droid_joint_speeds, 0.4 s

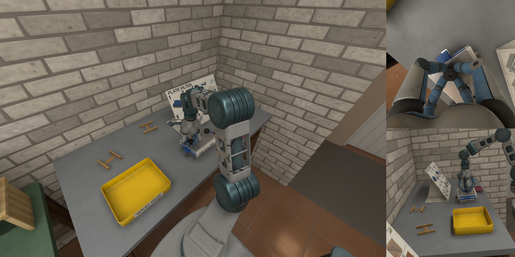R joints 81 -63 14 107 0 59 61, 430 -280 103, 0 0 -100, 18 -98 0, 28, tips 0 -24 156, 23 0 157, 0 24 156, -24 0 157. Torso joints 574. Base. Camera 2 105 704, 55 -51 -66, -69 -73 0

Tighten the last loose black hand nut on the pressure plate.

[-0.06, 0.07, -0.03, 0.06, 0.00, -0.02, 2.14, 0.91, 0.000, 0.000, 0.000, 0.000, 0.000, 0.000, 0.000, 0.000, 0.000, 0.000, 0.000, 0.000, 0.004, 0.000, 0.000, 0.000]
